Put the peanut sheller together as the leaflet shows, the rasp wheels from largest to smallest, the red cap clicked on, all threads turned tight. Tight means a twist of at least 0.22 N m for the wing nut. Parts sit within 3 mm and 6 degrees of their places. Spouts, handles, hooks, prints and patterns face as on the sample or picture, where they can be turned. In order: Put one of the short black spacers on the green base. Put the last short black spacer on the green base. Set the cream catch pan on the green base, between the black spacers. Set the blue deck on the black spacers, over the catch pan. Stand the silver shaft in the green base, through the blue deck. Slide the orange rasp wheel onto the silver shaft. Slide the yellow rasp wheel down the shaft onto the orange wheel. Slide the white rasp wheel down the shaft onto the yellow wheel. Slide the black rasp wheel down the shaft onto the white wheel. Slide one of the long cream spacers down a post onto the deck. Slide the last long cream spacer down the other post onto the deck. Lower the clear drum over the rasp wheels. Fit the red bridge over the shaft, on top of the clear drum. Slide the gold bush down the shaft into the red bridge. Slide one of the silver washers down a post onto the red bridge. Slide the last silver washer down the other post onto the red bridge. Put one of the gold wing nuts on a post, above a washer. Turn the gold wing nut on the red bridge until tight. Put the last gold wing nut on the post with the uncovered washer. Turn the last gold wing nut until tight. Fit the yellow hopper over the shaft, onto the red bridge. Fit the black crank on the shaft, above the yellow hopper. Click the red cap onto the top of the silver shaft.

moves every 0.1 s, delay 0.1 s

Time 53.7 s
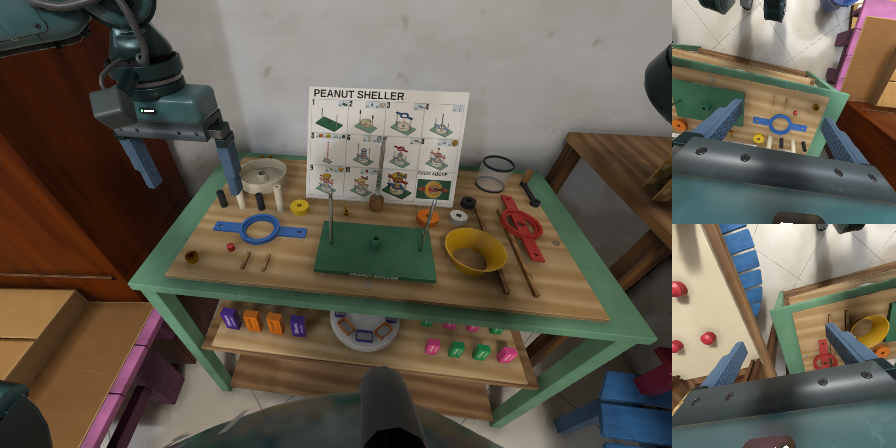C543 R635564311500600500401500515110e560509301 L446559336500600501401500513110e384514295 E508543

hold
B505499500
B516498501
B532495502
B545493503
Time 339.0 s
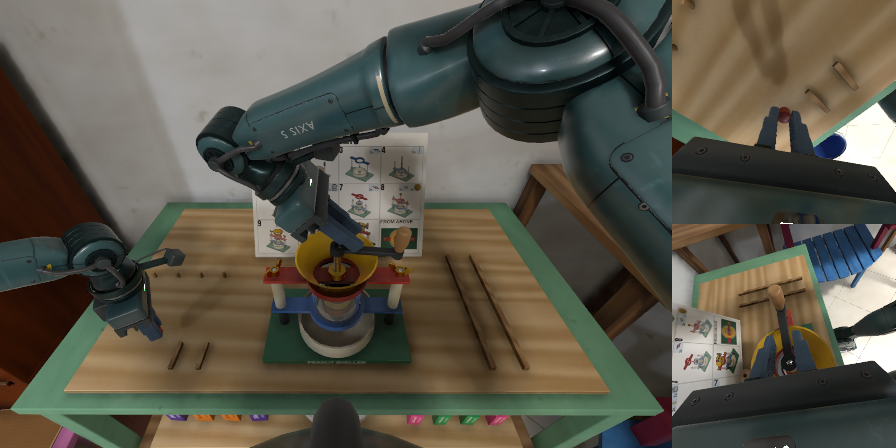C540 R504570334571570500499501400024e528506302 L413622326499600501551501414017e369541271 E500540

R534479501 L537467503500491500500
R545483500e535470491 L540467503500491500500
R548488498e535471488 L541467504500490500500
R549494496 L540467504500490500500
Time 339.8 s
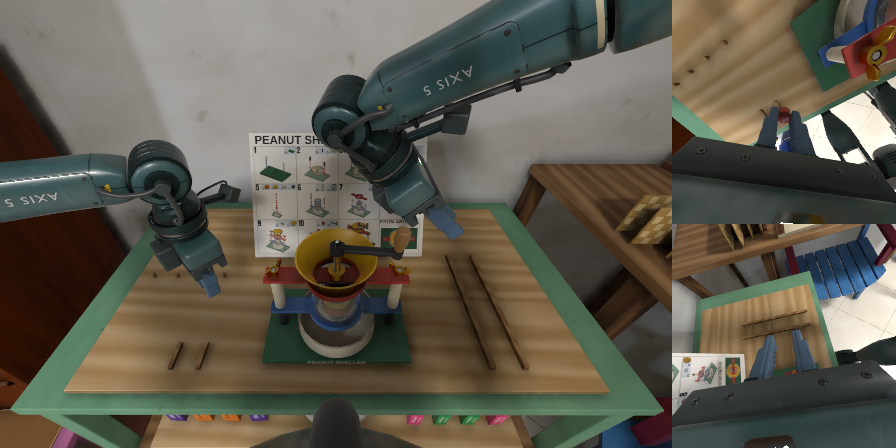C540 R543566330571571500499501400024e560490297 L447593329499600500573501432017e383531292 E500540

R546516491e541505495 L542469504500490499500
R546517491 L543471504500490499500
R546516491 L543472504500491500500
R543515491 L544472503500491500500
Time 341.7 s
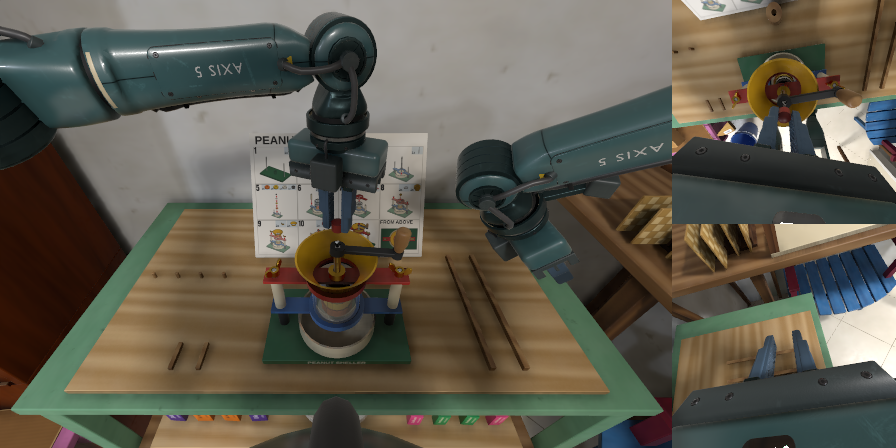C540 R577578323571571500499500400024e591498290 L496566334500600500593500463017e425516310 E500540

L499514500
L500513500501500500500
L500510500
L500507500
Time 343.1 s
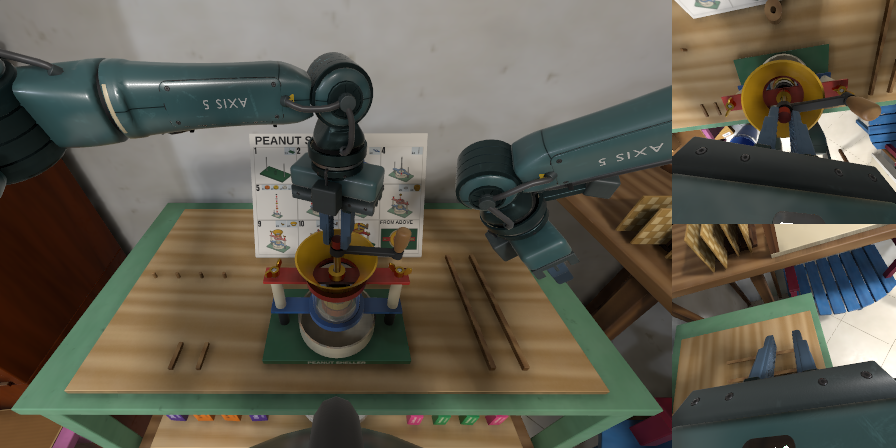C540 R577578323571571500499501400024e591498291 L495575334500600502593501464017e424519311 E500540

L500508500
hold
hold
L500510500
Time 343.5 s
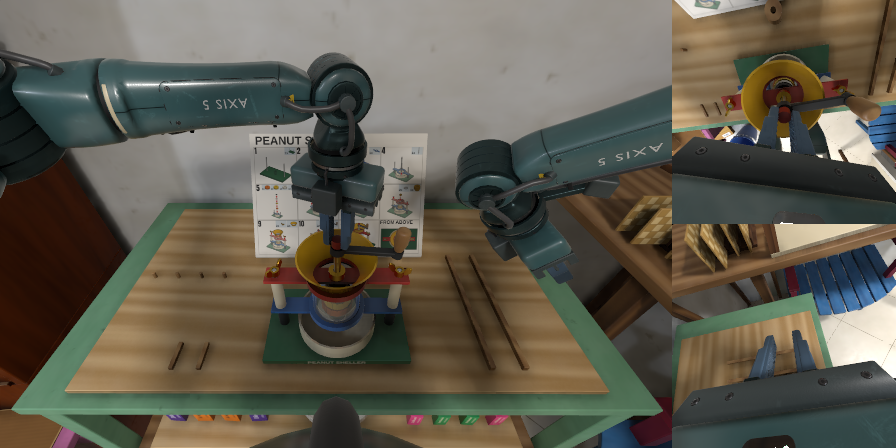C540 R577578323571571500499501400024e591498291 L495575334500600502593501464017e424519311 E500540

L500511500
L500513500
L500514500
hold
hold
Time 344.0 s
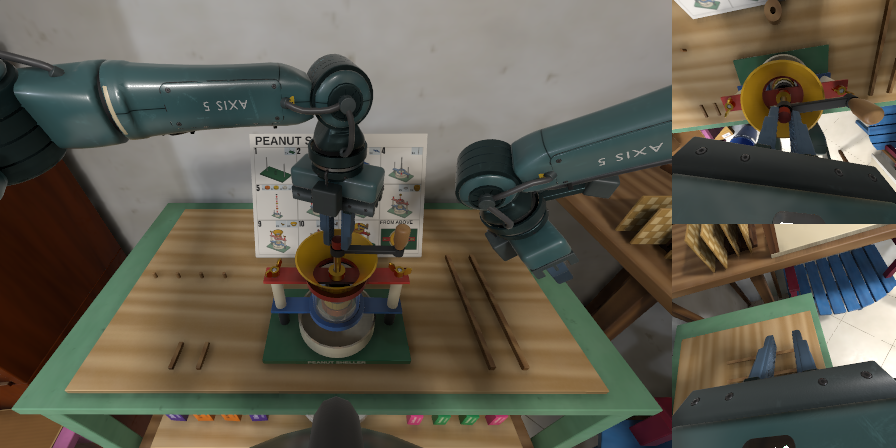C540 R577578323571571500499501400024e591498291 L496575334500600502593501464017e424520312 E500540

L499510500
L498506500
L498502500
L498498499
hold
L499498500
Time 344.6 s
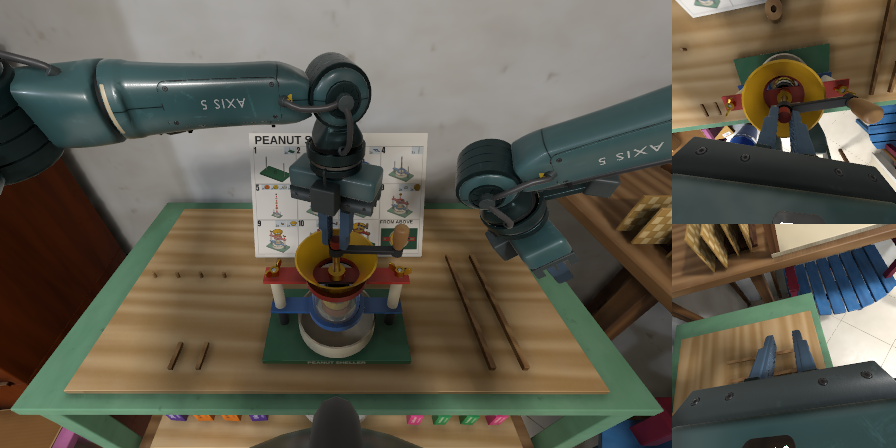C540 R577578323571571500499500400024e591498290 L495575333500600501593500463017e423519311 E500540

hold
hold
L500498500500500501511
hold
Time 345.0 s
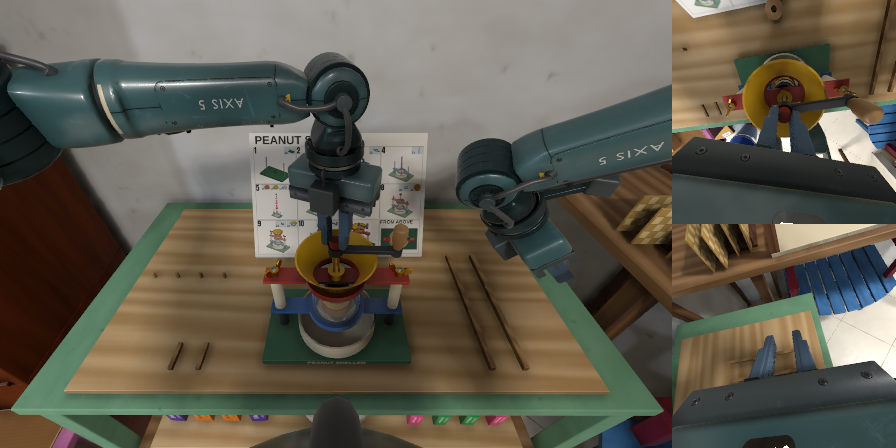C540 R577578323571571500499500400024e591498290 L495575334500600501593501463017e423519311 E500540

hold
hold
hold
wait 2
L500494500
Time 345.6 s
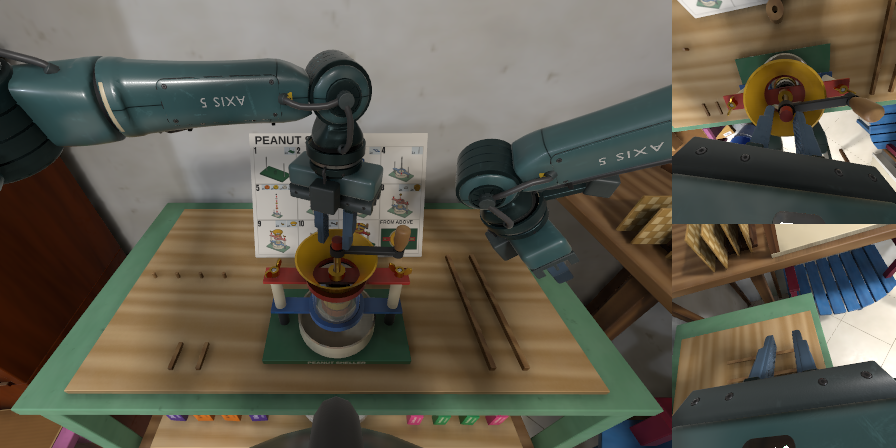C540 R577578323571571500499500400024e591498290 L495574334499600501593501463028e424519311 E500540

L500486500
L498479499
L493478498
L479484495
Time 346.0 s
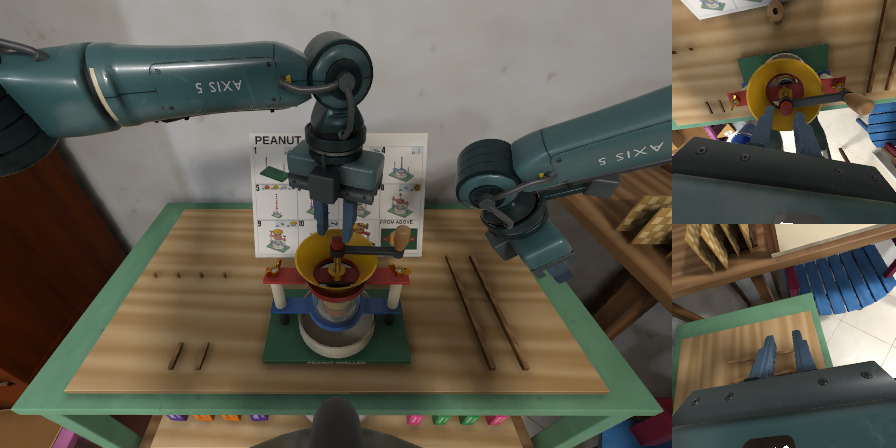C540 R577578323571571500499500400024e591498290 L494567333499600501593501463028e423516310 E500540

L464493492
L456499490
L454501490e457501482
L453501490499500500500e457502479
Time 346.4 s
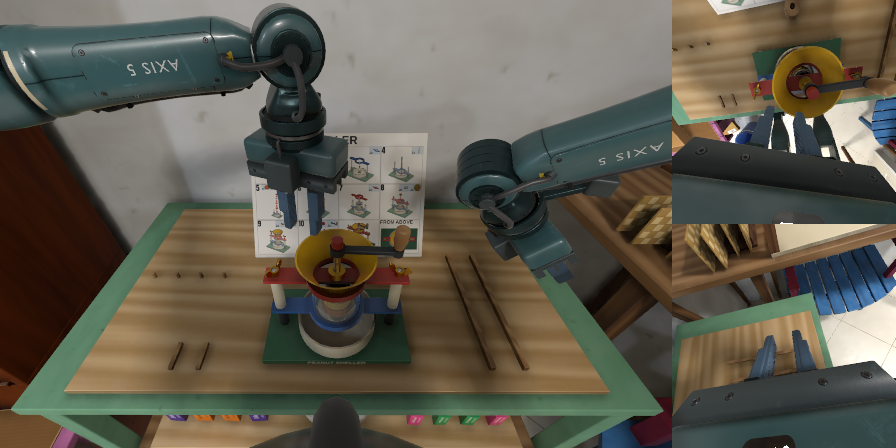C540 R577578323571571500499500400024e591498290 L479565330500600502593501463028e406515304 E500540

L454501489
L457501490
L463501491
L473501494
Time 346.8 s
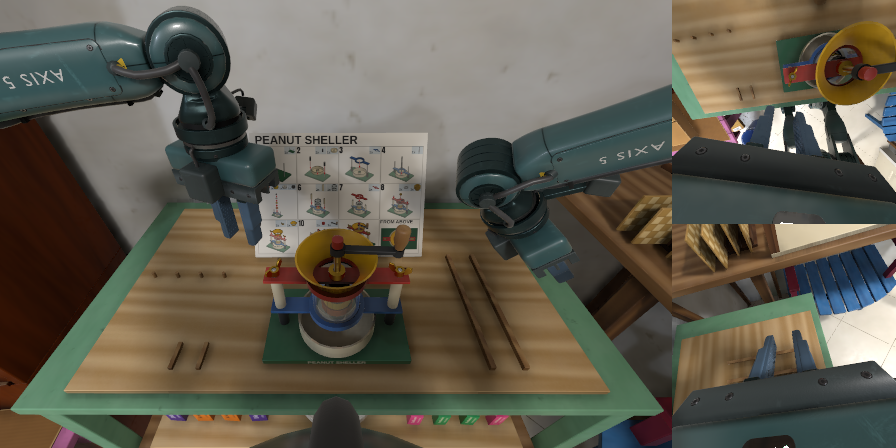C540 R577578323571571500499500400024e591498290 L459565325500600501593500464028e390518294 E500540

L482501496
hold
L498500500
hold
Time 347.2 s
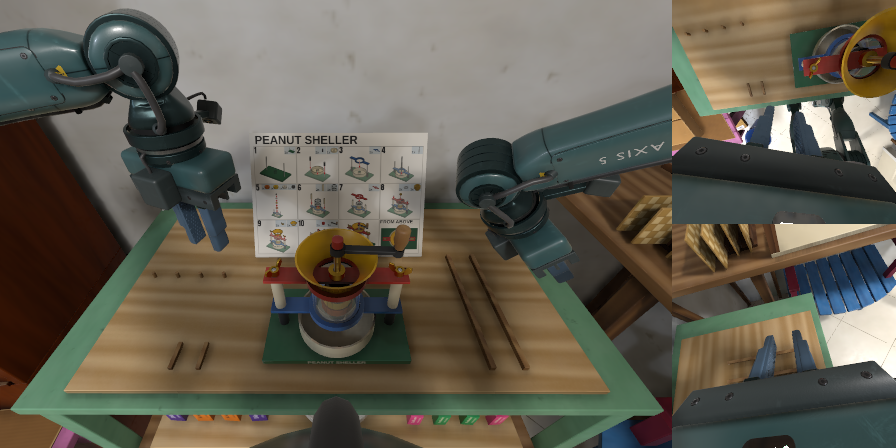C540 R577578323571571500499500400024e591498290 L453565324500600501593501463028e386519291 E500540

hold
hold
L500500500
hold
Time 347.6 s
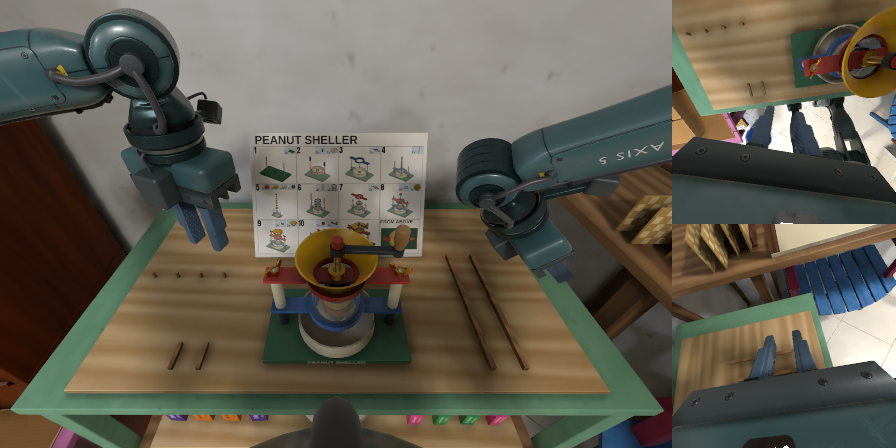C540 R577578323571571500499500400024e591498290 L453565324500600501593501463028e386519291 E500540

hold
hold
hold
hold
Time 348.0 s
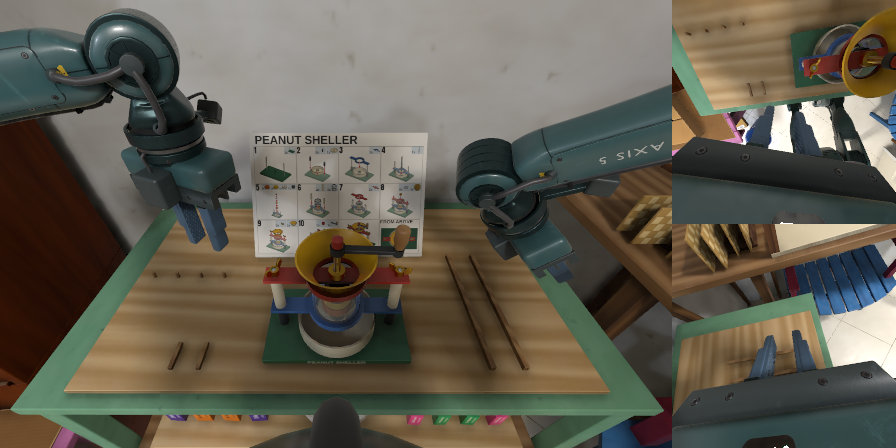C540 R577578323571571500499500400024e591498290 L453565324500600501593501463028e386519291 E500540

done
